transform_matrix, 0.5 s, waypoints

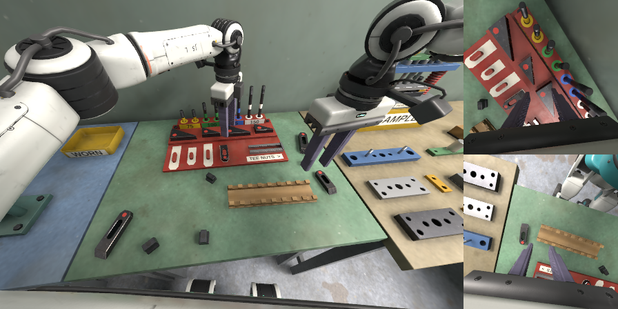R 400 -190 97, 0 0 -100, -30 95 0, 42. L 583 38 53, 0 0 -100, 95 -30 0, 56. Base. Head 3 48. Camera 149 4 393, 67 3 -74, 5 -100 0
right matrix: -0.954 -0.299 -0.001 0.400 -0.299 0.954 -0.004 -0.190 0.002 -0.003 -1.000 0.097; gripper: 0.042
left matrix: 0.301 0.954 0.000 0.583 0.954 -0.301 0.002 0.038 0.002 -0.001 -1.000 0.053; gripper: 0.056
base: 0.000 0.000 0.000
head: 0.051 0.836

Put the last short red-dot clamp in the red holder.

right matrix: -0.954 -0.299 -0.001 0.400 -0.299 0.954 -0.004 -0.190 0.002 -0.004 -1.000 0.097
left matrix: -0.223 0.975 -0.018 0.479 0.970 0.224 0.091 0.107 0.092 0.002 -0.996 0.078; gripper: 0.044
head: 0.049 0.836
